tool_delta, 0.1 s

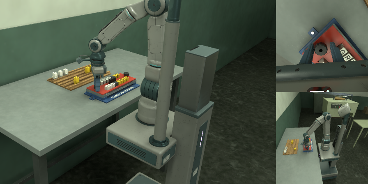R -164 668 1434, -1 100 0, -27 0 96, 40. Base. Camera 723, 3 43 90, 100 -7 0

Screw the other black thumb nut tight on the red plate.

R499500499501499477500 B500500500
